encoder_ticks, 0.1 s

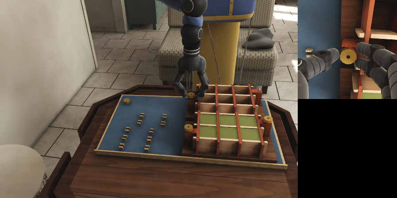R joints 101 29 -112 91 -74 9 64, 835 -162 870, 0 0 -100, 5 100 0, 28, tips 0 -26 176, 15 24 178, -15 25 178. Torso joints 653. Camera 1769 -151 1493, -81 -16 -57, -14 99 -8
3199,2384,778,3083,1207,2151,2772,28,0,-26,176,15,24,178,-15,25,178,653

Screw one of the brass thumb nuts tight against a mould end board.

3219,2376,744,3085,1234,2169,2502,29,0,-26,177,15,25,178,-15,25,178,654
